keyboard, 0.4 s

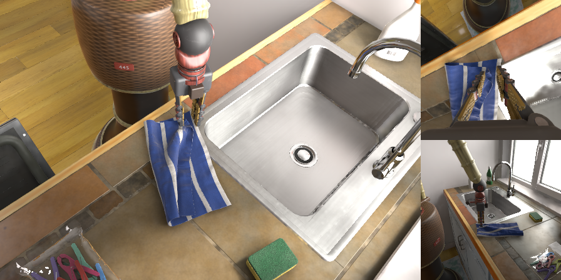R 10 806 640, 0 100 0, 93 0 36, 30. Camera 1006, 7 81 58, 100 -9 0

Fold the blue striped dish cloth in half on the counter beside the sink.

> d2 r43 s18
